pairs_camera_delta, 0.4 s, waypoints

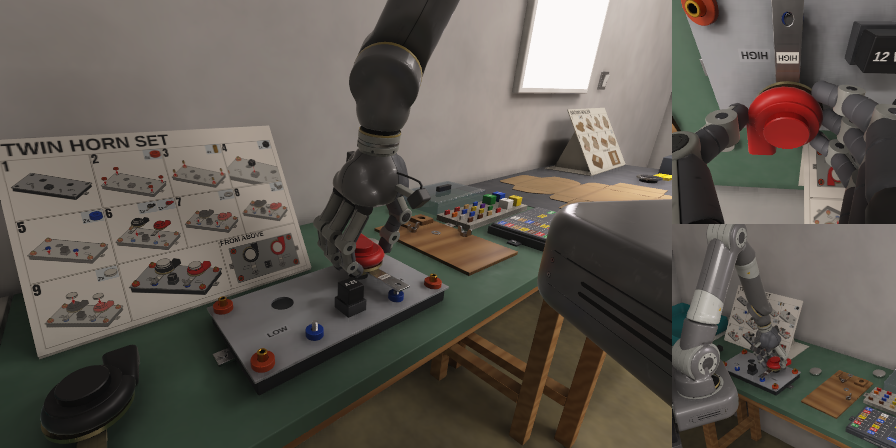R 47 43 583, -7 85 51, -84 23 -49, 73, tips 0 -48 175, 30 35 177, 0 49 178, -30 41 178. Camera 327, 0 -93 -36

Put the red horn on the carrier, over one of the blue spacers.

position x=+1 y=+9 z=+4 rotation rx=+0.0 ry=+0.5 rz=+0.2 grip=-15 thumb thumb_x=+0 thumb_y=+24 thumb_z=-4 index index_x=+0 index_y=-6 index_z=+0 middle middle_x=+0 middle_y=-20 middle_z=-3 ring ring_x=+0 ring_y=-14 ring_z=-2
